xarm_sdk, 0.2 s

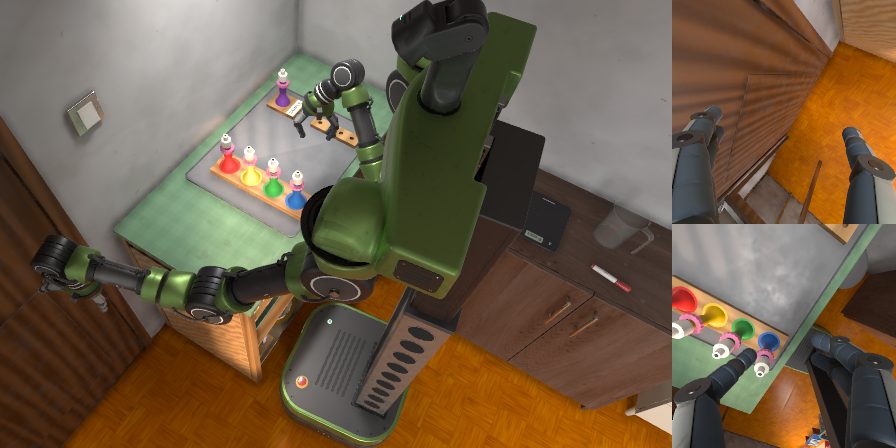R 362 -343 253, 0 0 -100, -88 -47 0, 60, tips 0 -39 145, 12 38 147, -12 38 146. L 707 354 145, 47 10 -88, -86 -18 -48, 126, tips 0 75 145, 12 -74 147, -12 -74 147. Base. Camera 4 596 1325, 14 -53 -84, -92 -39 9
right.set_servo_cartesian([361.6, -342.8, 252.6, -179.8, 0.1, -61.8])
right.set_gripper_position(403)
right.move_thumb(0.0, -39.0, 145.2)
right.move_index(11.5, 38.0, 146.8)
right.move_middle(-11.5, 37.6, 146.4)
left.set_servo_cartesian([706.6, 354.2, 145.0, -151.3, 0.1, -78.0])
left.set_gripper_position(850)
left.move_thumb(0.0, 75.2, 145.4)
left.move_index(11.5, -74.1, 146.5)
left.move_middle(-11.5, -74.1, 146.5)
base.move(0.0, 0.0, 0.0)

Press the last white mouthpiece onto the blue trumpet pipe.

right.set_servo_cartesian([357.1, -380.5, 243.3, -180.3, -0.2, -68.6])
right.set_gripper_position(405)
right.move_thumb(0.0, -39.7, 145.1)
right.move_index(11.5, 38.4, 146.8)
right.move_middle(-11.5, 37.9, 146.5)
left.set_servo_cartesian([706.6, 354.2, 145.0, -151.2, 0.1, -78.0])
base.move(0.1, -0.1, 0.0)
